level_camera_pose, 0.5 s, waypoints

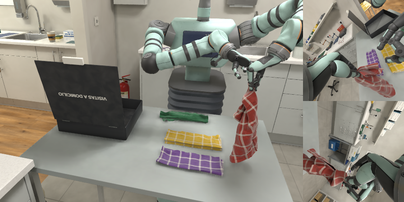R 341 278 798, -13 48 -87, 99 0 -15, 13, tips 13 22 105, 13 57 105, 6 37 62. L 338 285 706, 0 100 0, 97 0 23, 0, tips 13 -33 106, 14 -44 106, 6 -38 52. Base. Camera 598, 0 43 90, 100 -1 0
R585570449487548413599500485013t500500500i500500500m500500500 L585571427500600500597500523000t500500500i500500500m500500500 B500500500

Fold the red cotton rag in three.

R585574441485544412599500483012 L584571426500600500597500522001t501484495i502513495
